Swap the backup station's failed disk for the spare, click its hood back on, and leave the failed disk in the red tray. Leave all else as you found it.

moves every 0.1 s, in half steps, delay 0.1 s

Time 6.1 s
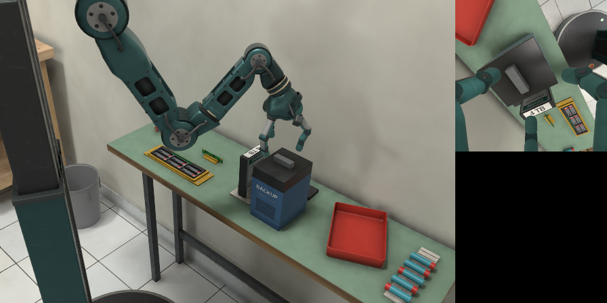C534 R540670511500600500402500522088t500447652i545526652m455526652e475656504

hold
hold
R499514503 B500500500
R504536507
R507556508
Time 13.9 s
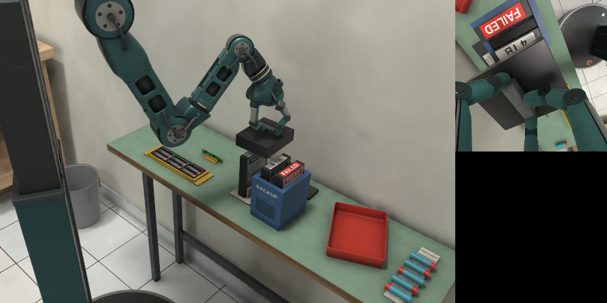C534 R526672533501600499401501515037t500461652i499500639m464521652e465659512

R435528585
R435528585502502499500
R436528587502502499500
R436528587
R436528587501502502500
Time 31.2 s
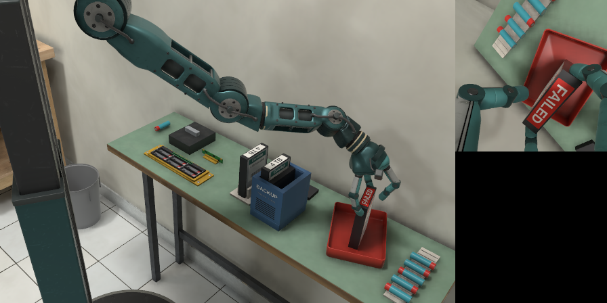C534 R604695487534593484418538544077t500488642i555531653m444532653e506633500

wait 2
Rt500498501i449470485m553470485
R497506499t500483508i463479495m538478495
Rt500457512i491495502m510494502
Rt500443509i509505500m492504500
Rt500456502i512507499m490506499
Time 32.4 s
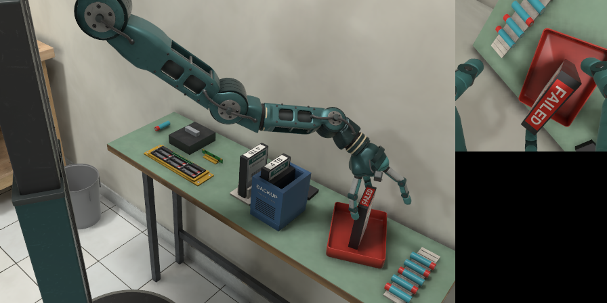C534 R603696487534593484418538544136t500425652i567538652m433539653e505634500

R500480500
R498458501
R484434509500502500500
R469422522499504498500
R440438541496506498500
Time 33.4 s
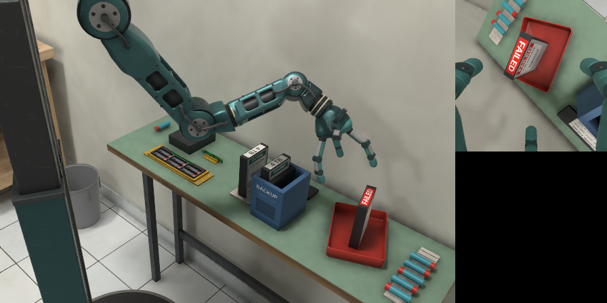C534 R577678504538590478424544549136t500424652i566538652m434538653e481653508

R406504565494510494500
R407504567495510496500
R407502567495508496500
R407502567495508496500
R406502565494510494500
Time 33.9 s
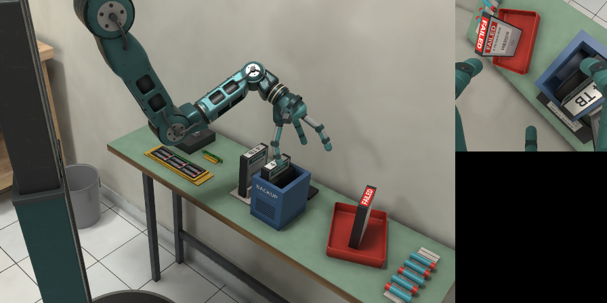C534 R553679521540587471431550552136t500424652i566538652m434538653e465659513

R407502564494510494500
R412504564495508496500
R419502560495508496500
R436502545496508498500
R458502531
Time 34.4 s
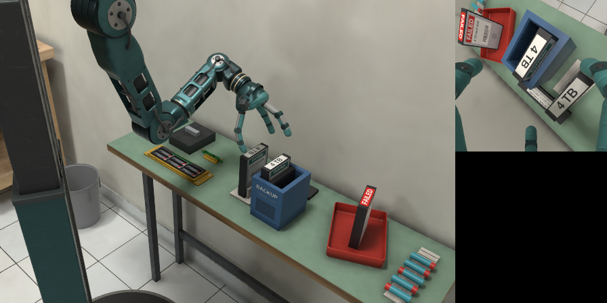C534 R531679535542583464437555555136t500424652i566538652m434538653e456660517

R479502516
R494500506
R500500500499500498500
hold
hold
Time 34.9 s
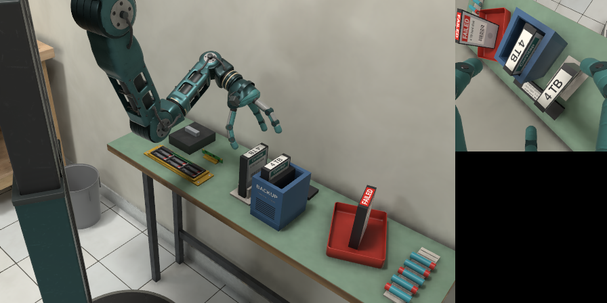C534 R528679537542583463438556555136t500424652i566538652m434538653e455660517

R505514497499502503500
R512528493
R514544492
R509554492t500503500i498499500m502499500
R504550495t500508500i493496500m507496500
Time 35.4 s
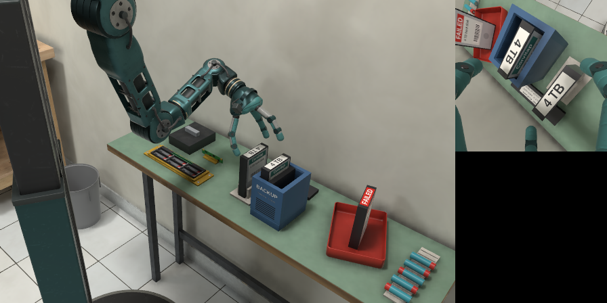C534 R530688536541583463438556555135t500424652i566538652m435538653e455661516

R502536499t500511500i490494500m510494500
R500518500500500500500t500510500i490494500m510494500
R500506500t500507500i490494500m510494500
Rt500504500i501500500m499500500
R500500500t500504500
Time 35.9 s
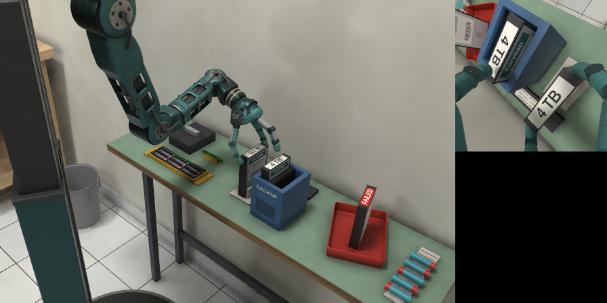C534 R531693536541583462438556556114t500438652i558534652m442533652e455661516

Rt500506500
Rt500507500
Rt500507500
Rt500505500
hold
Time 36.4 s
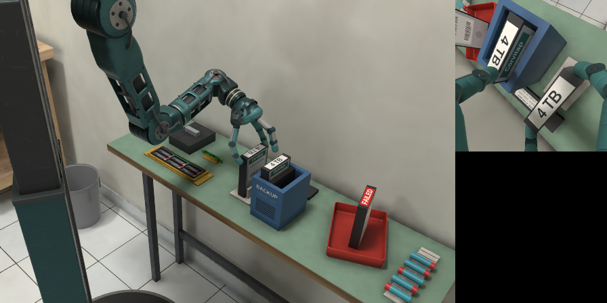C534 R531693536541583463438555556109t500448652i559534652m442534652e455661516

Rt500502500
Rt500502500
Rt500502500
Rt500502500
Rt500502500
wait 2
Rt500501500
Rt500496500
Rt500499500i486492501m513492501
Rt500514498i467481498m532481498
Rt500531492i450471488m550471488
Rt500532490i446469484m554469484
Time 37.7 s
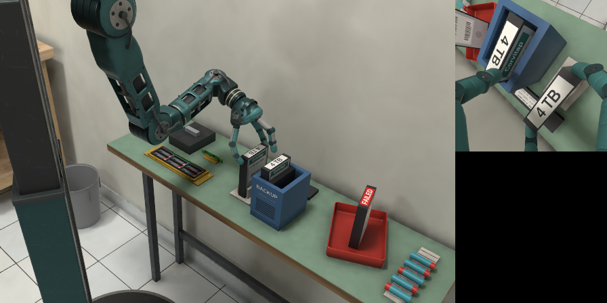C534 R530693536541583462438555556098t500457652i556533653m444532653e455661516

Rt500519493i446469484
Rt500505499
Rt500497502
hold
Rt500499501
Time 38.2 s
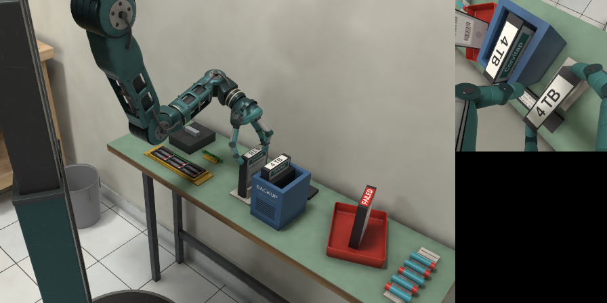C534 R530693536541583462438556555082t500480645i556532652m445532653e455661516

hold
R501498502t500501500
R501482502
R501462502
R500436500
R497420499
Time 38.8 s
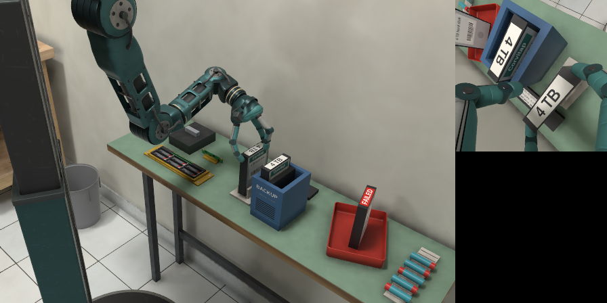C534 R531688536541583462438556555082t500480646i556532653m445532653e456661517

R497410499
R499408498
R502408499
R502410496
R516412479499502498500
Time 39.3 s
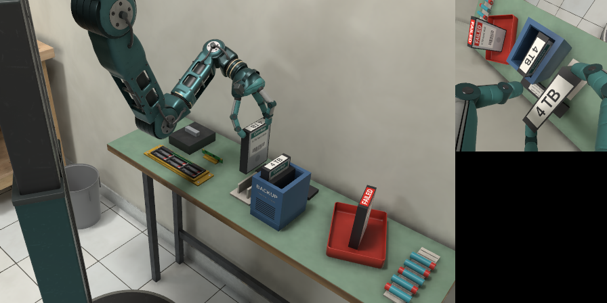C534 R531665536541583463438556555082t500480646i556532653m445532653e460658522

R534418458
R550432437
R558448428499500498500
R562458423498502497500
R562466423498502497500
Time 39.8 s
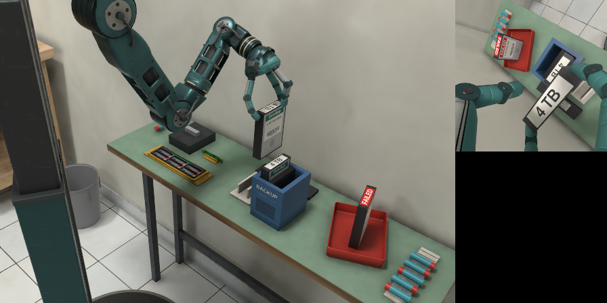C534 R544647520542582461439557556082t500480646i556532653m445532653e471654522

R552494434
R540528450497500499500
R523546471
R506542490499500498500
R498524501
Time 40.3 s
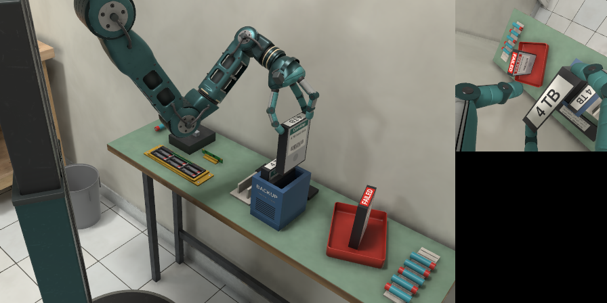C534 R554652508542581460440558555082t500480646i556532653m445532653e472656515

hold
hold
hold
hold
hold
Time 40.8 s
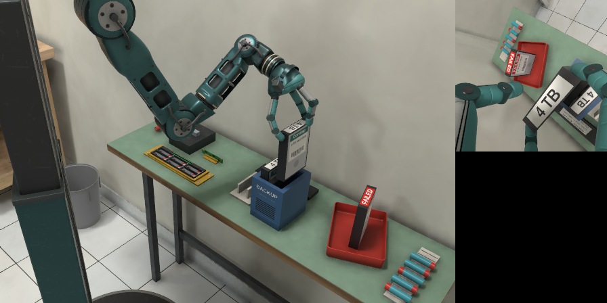C534 R554654509543581459441559555082t500480646i556532653m445532653e472656515

hold
hold
hold
hold
hold
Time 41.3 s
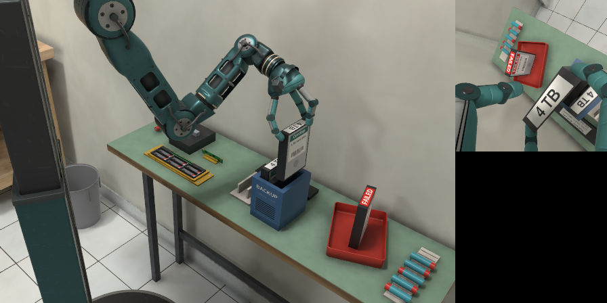C534 R554654509543581459441559555082t500480646i556532653m445532653e472656515

hold
hold
hold
hold
hold
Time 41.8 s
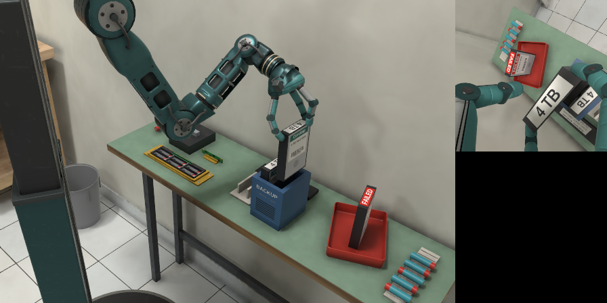C534 R554654509543581459441559555082t500480646i556532653m445532653e472656515

hold
hold
hold
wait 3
R496508500
R495520498502498499500
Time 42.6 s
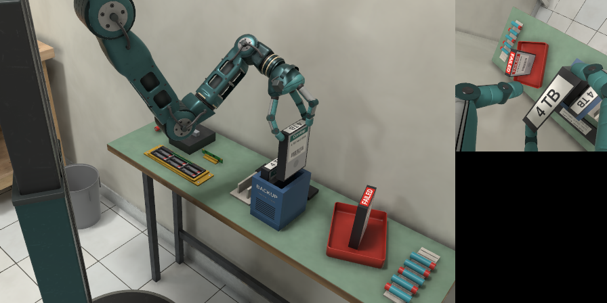C534 R553655509543581460441559555082t500480646i556532653m445532653e471656514

R495526498
R497524499
R498522501
R498518501
R498510501
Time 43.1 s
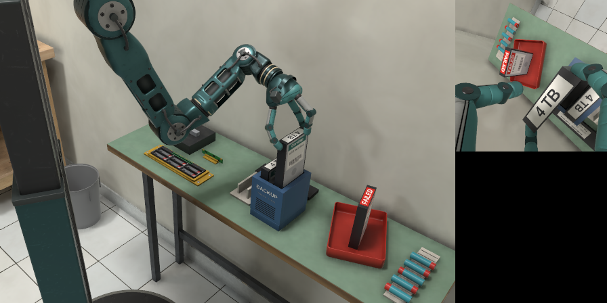C534 R553662508543581460441559555082t500480646i556532653m445532653e468658512

hold
hold
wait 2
R498498501
R498516501
R498538501
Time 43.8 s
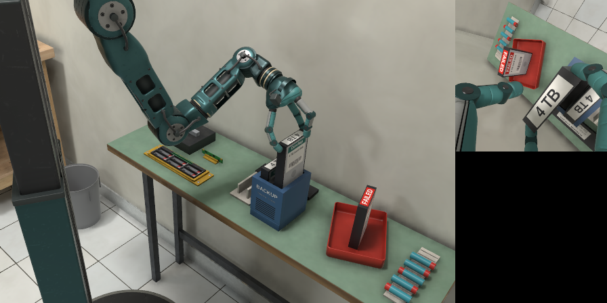C534 R553664509544581460441559555082t500480646i556532653m445532653e467659512

R500560500
R500572500
R497578499
R498574501
R498560501500500500500
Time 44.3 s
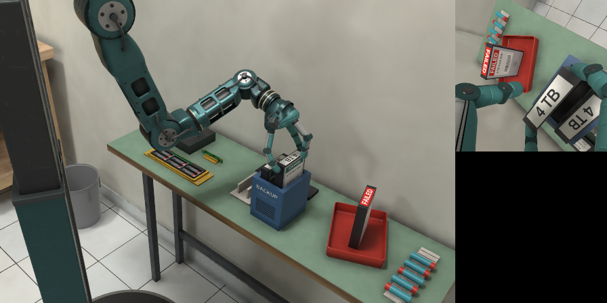C534 R553685509543581460441559555082t500480646i556532653m445532653e462661509

R498546501
R496532500
R496524500
R496532500
R496538500
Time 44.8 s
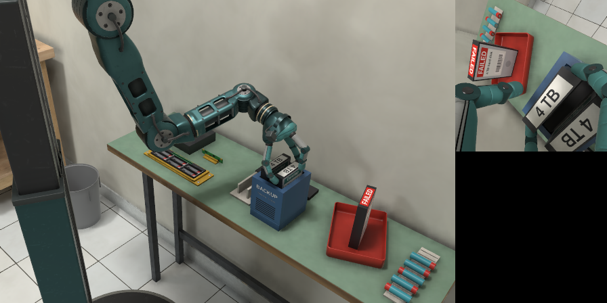C534 R553689508545580460442560555082t500480646i555532652m445532653e461661508

R496538500
hold
hold
hold
R496526500i447470485
R497516499t500491504i456475492m543475491
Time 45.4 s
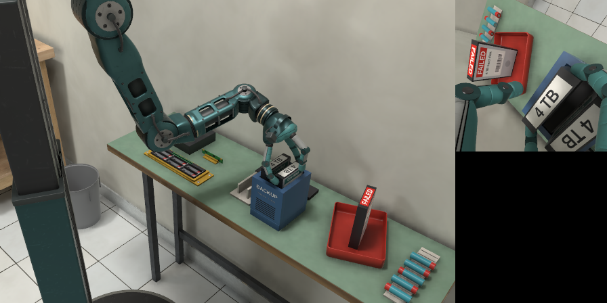C534 R553689508544581460441559555082t500480646i556532652m445532653e461661508

R498508501t500469508i482489502m518490501
R498504501t500450507i505503502m494503501
R498502501t500458503i510506500m489506500
Rt500473499i510506499m487507499
Rt500489498m491505498
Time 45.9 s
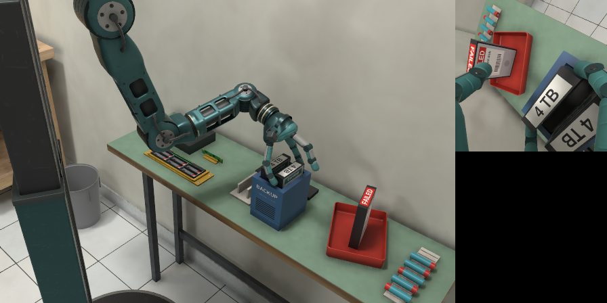C534 R553689509543581460441559555129t500429654i564537653m436537653e461661508

Ri502501499m497501499
hold
Rm501499500
R500494500
R500476500
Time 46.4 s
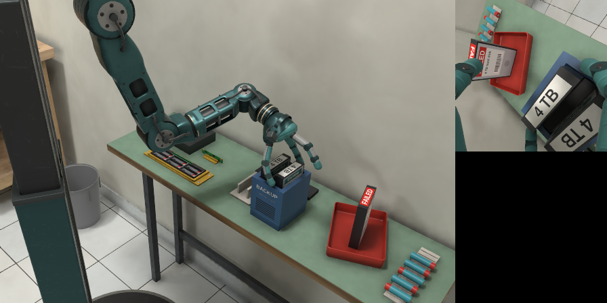C534 R553689509543581460441559555136t500424652i566538652m434538652e461661508

R496454505
R483434519
R465436540501498502500
R447466564503496505500
R434502579505492509500t500504500i496498500m504498500
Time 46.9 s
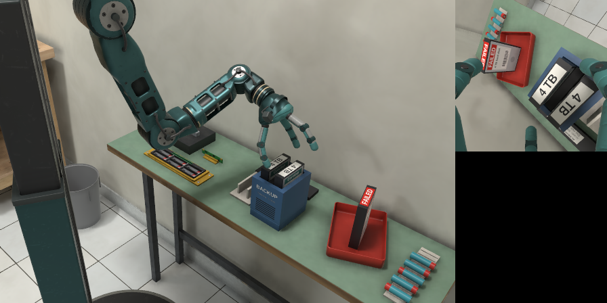C534 R546676517543582462439557554135t500424652i566538652m434538652e460661511

R428524584505490513500t500509500i491495500m508495500
R428530584506488515500t500511500i489494500m510494500
R430532583509488516500t500509500i489494500m510494500
R430534583510486517500t500506500i489494500m511494500
R430534583511484519500t500505500i490494500m510494500
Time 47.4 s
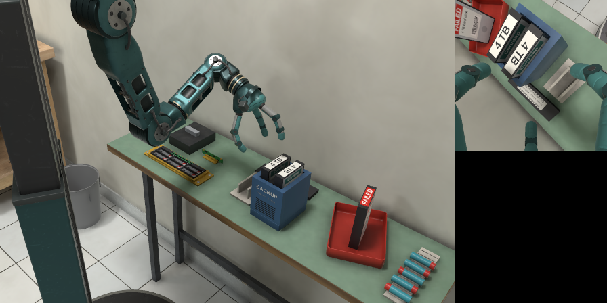C534 R527683539536589471427546550107t500436652i552530652m447531652e454661515

R432532582510482522500t500505500i495497500m504497500
R432532582510482522500t500507500i496498500m504498500
R431532585513482523500m501499500
R431532585513482523500t500508500i483490498m517490498
R432530582512482521500t500499500i499500500m501499500
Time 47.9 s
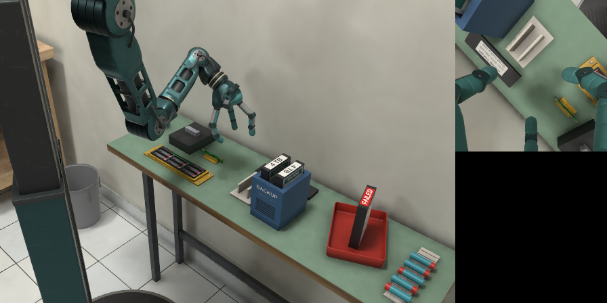C534 R508692561522596485412526540088t500445652i543525652m455526652e452660521

R432530582512482521500t500502500
R430532583511482519500
R430532583510484517500
R433532584509486516500
R433532584509488516500
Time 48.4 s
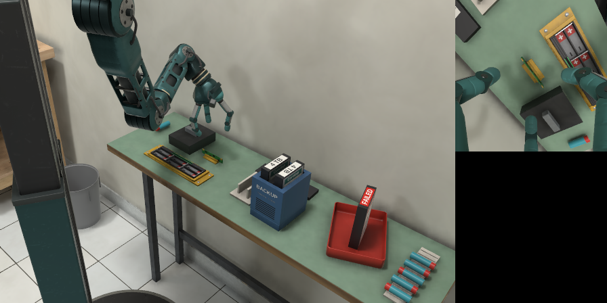C534 R489701584508600495404509528089t500447652i545526652m454526652e449657529

R432532582507490512500
R433530581505492509500
R440526573504496507500
R454520556505498504500
R469512534
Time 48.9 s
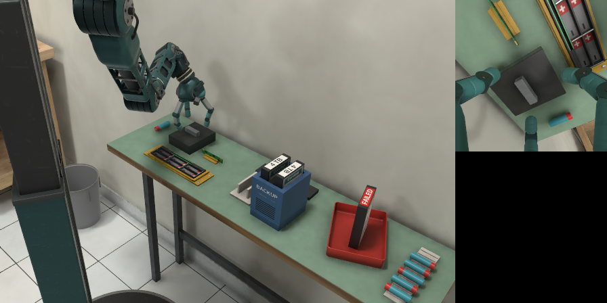C534 R473708603500600499403500523089t500447652i545526652m454526652e446651542

R486506515
hold
hold
hold
hold
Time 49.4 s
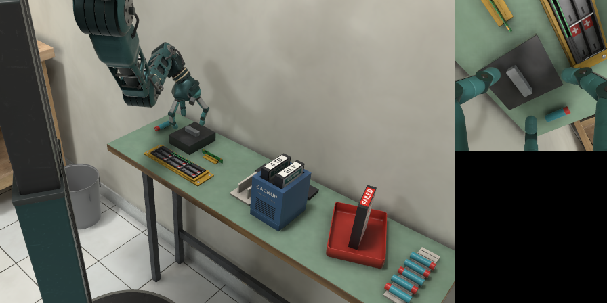C534 R471709605500600500403500522089t500447652i545526652m454526652e445650544

R503514501
R503528501
R504542500498498501500
R503548501t500503500i497499500m503499500
R502544499t500508500i493496500m507496500
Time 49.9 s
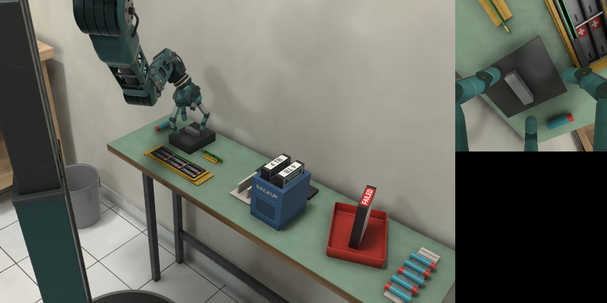C534 R472717605500600499402500522088t500447652i545526652m454526652e446649545

R500530500t500512500i490494500m510494500
R500516500t500512500i490494500m510494500
Rt500512500i490494500m510494500
Rt500501500i490494500m499500500
Rt500506499i494497499m507496499
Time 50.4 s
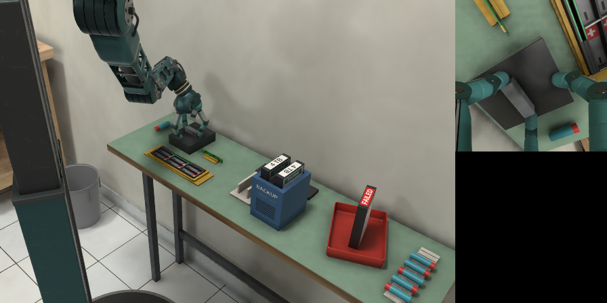C534 R472721605500600500402500522063t500459653i531518652m463522653e446648546

Rt500518495i482489493m523486492
Rt500530488i471483483m538478482
R500496500t500534486i469482481m541476478
R500480500t500536485i479488486m543475476
R500458500i493496498m543475477
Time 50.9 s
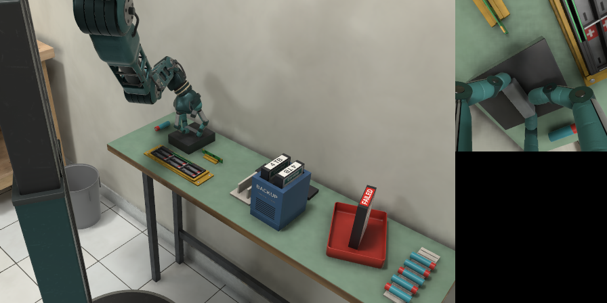C534 R472718605500600499402500522039t500462652i497498634m464521652e446649545

R500434500i502501505
R502416499t500534486
R511406487i502501502
R523406471i499499499
R538418449
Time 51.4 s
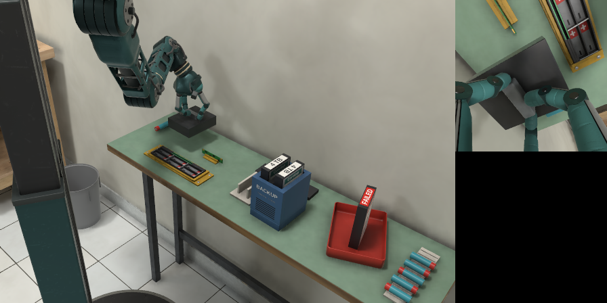C534 R474698603500600500402500522037t500462652i500500639m464521652e446651542

R551434432
R559452418
R564464413
R565472412
R565476415
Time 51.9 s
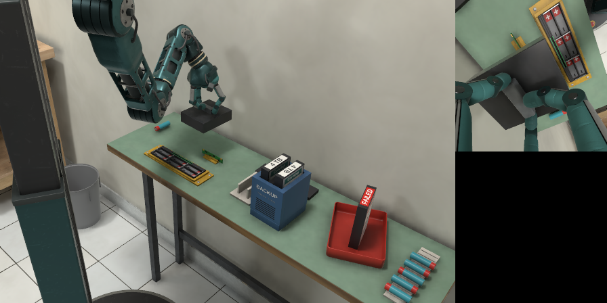C534 R489686582499600500402499522038t500462652i498499638m464521652e452657530

R565476415
R565476412
R565476412499500498500
R565476412
R566476414
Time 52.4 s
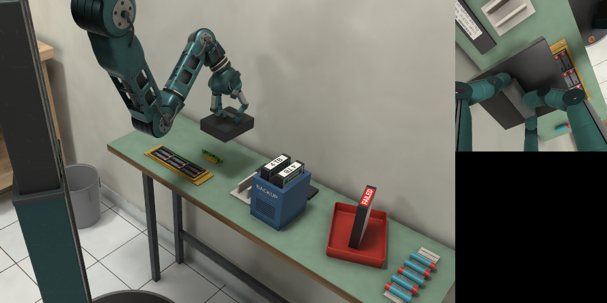C534 R507679559500600500402500521038t500462652i498499638m464521652e457659520

R565476412
R565476412m544476477
R565476412m544476477
R564474413m544476477
R564474413m544477477
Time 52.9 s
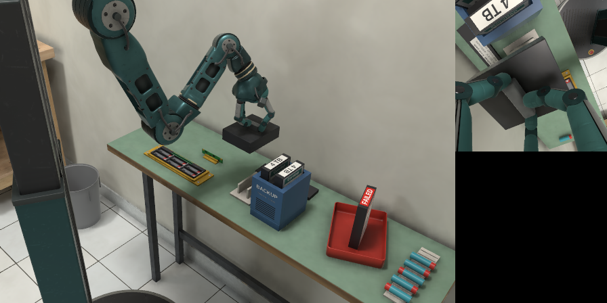C534 R524673536499600500402499521038t500462652i498499638m464521652e465659513

R566474414m544477477
R565478415m544477477
R560488420m544477477
R554504428m544477477
R533520454m544477477
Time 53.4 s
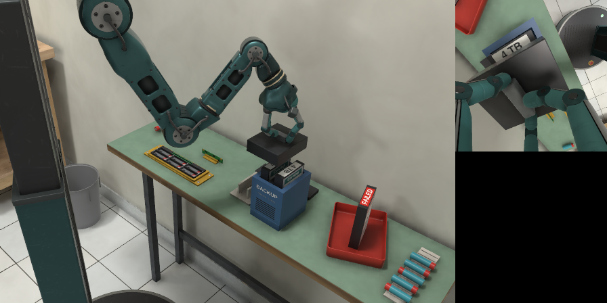C534 R540670515499600500402499521038t500462652i498499638m464521652e476656506

R514530480m544477477
R502522496m544477477
R498508501m544477477
Rm544477477
Rm544477477
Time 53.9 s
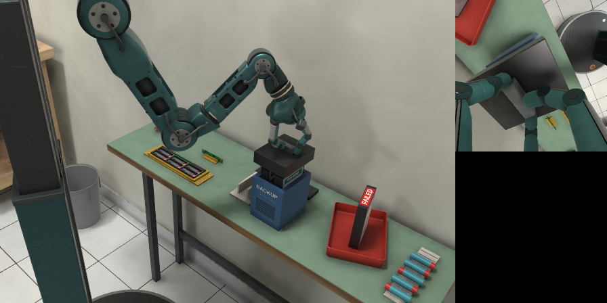C534 R542674512500600500402500522038t500462652i498499638m464521652e474657504

R500502500m544477477
R501514502m544477477
R499530503m544477477
R499538503501498497500m544477477
R500542500m544477477
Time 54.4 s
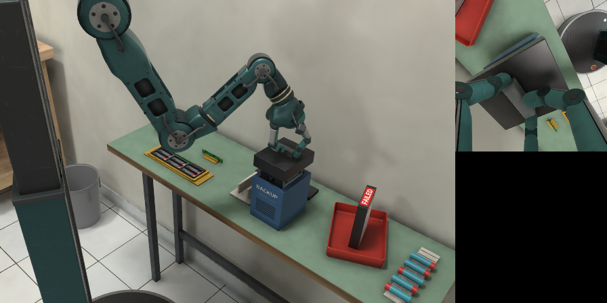C534 R542679512500600500402500521038t500462652i498499638m464521652e471658503

R500542500m544477477
R500540500m544477477
R498532501m544478477
R497524499m544478477
R496530500m544478477
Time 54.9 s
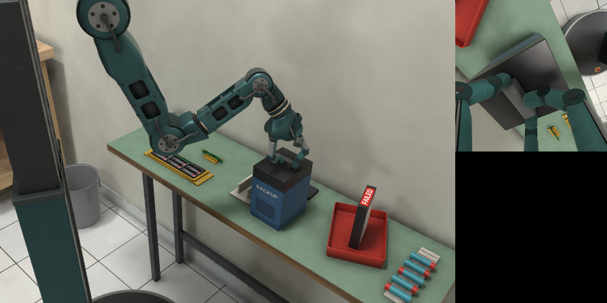C534 R542686512502600501402502521038t500462652i498499638m464521652e467660502

R496536500
R495538498
hold
R496534500
hold
Rt500527491m533481487
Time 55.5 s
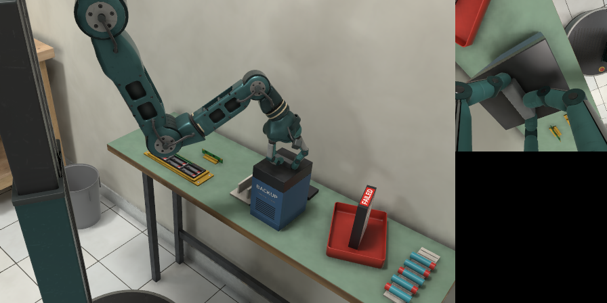C534 R542687512504600503402503521038t500461652i498499638m464521651e466660502

R497524502t500509498m512493498
R498514501t500499500m500500501
R499508503t500499500i501501500m499500500
R501502502t500499500i502501501m499501501
R501500502t500499500i503502501m498501501
R501498502t500495500i511506505m495503501
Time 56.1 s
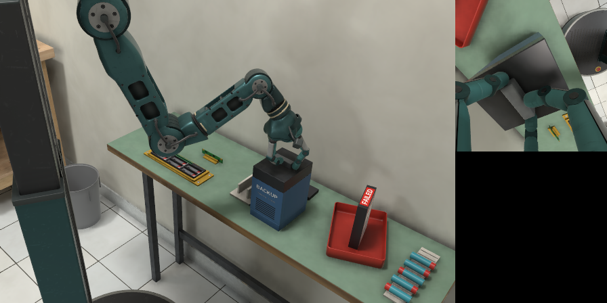C534 R542687512501600501402501521040t500458652i500500638m462522651e467660502

R501496502t500488500i526515511m489506501
R503494501t500495500i523513510m494503501
R500482500t500494501i528516509m495503501
R498466497t500493501i525514505m494504501
R489442488500500496500t500487500i525514503m489506500
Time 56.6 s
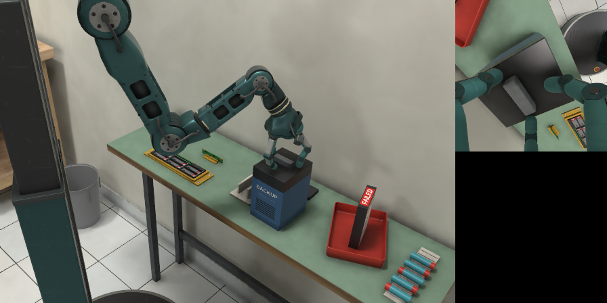C534 R542683512501600500402501521079t500448653i533519651m453527653e469659503

R476426474501500490500t500484500i522513501m486508500
R458428455503500485500t500483499i520511500m485509499
R447442443503500480500t500482500i518510500m484509500
R453460449502500483500t500483500i517510500m486508500
R466474464502500487500i515509500
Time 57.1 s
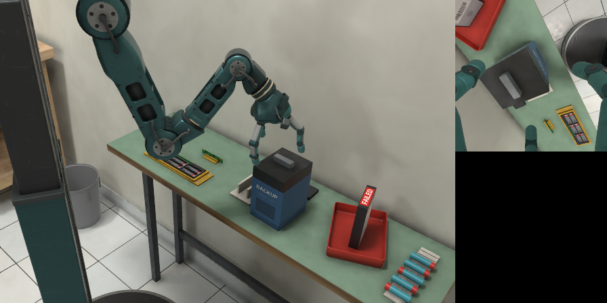C534 R533666501516599502403515521138t500421653i563537653m430540653e463661499

R484488484
R498498497
R503502501
hold
hold
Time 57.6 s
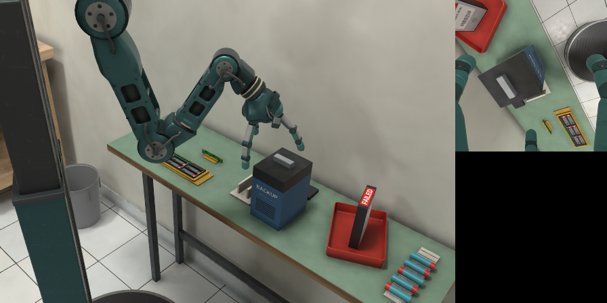C534 R531665499518598503404517521148t500416653i573542653m427542653e461662498

hold
hold
hold
hold
hold
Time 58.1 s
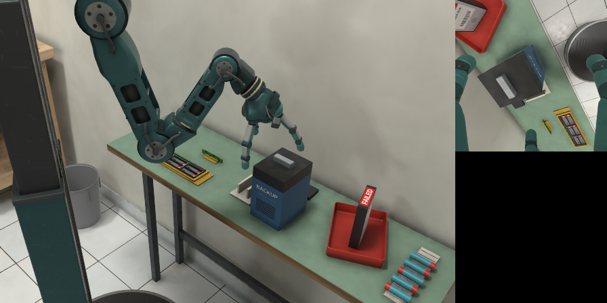C534 R531665499518598503404517521148t500416653i573542653m427542653e461662498

hold
hold
hold
hold
hold
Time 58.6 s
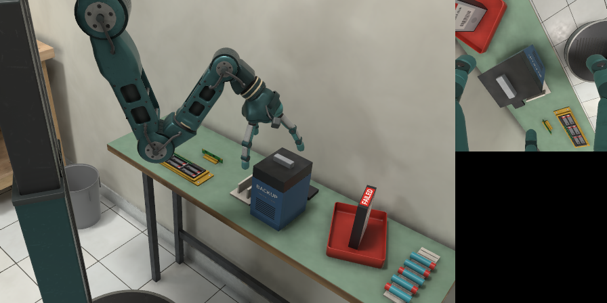C534 R531665499518598503404517521148t500416653i573542653m427542653e461662498

hold
hold
hold
hold
hold
